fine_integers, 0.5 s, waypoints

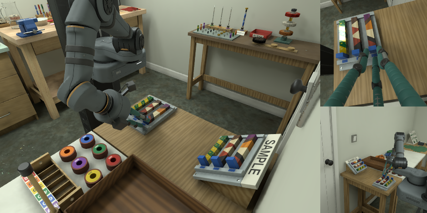R 407 -134 48, 3 68 -73, 86 35 36, 25. Base. Camera 829 -522 531, -52 61 -59, 76 64 -1
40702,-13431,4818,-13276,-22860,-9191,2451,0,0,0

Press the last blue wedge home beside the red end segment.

40723,-13356,4098,-13242,-22888,-8860,0,-1,-34,0
